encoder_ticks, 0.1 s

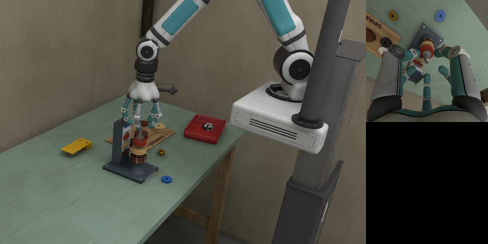R joints -33 27 115 0 37 -43, 458 261 201, 0 0 -100, 23 97 0, 57, tips 0 -37 146, 35 -12 147, 21 30 147, -21 29 147, -34 -11 146. Torso joints 788. Camera -269 1315 789, 43 -80 -41, -85 -52 12
1671,2360,3359,2049,2471,1554,57,0,-37,146,35,-12,147,21,30,147,-21,29,147,-34,-11,146,788

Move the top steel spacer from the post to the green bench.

1671,2364,3358,2049,2467,1554,56,0,-35,146,33,-11,147,20,28,146,-20,28,147,-33,-11,146,788
